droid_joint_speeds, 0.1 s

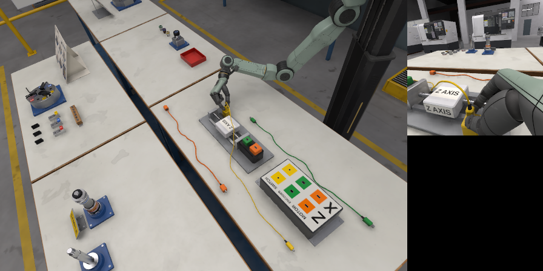R joints 6 29 81 57 -90 -16, 664 161 935, -29 61 -73, 83 55 13, 0, tips 22 45 148, 22 72 151, 8 54 76, -13 51 68. Torso joints 614. Base. Camera 634 1186 1955, 12 -62 -77, -99 -1 -14

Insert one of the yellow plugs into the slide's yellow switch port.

[-0.03, 0.10, 0.09, -0.13, -0.19, 0.25, 1.00, -0.009, -0.039, 0.030, -0.009, 0.041, 0.030, 0.000, 0.000, 0.000, 0.000, 0.000, 0.000, 0.000, 0.000, 0.000, 0.00]
